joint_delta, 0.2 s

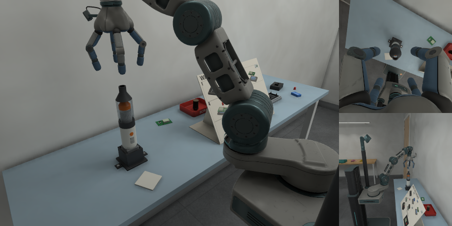R joints -39 12 25 43 0 111 136, 543 285 1139, 0 0 -100, -32 -95 0, 109, tips 0 -64 157, 64 0 157, 0 64 157, -65 0 157. Torso joints 529. Camera -111 568 1322, 72 -52 -46, -59 -80 -3

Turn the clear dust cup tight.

done
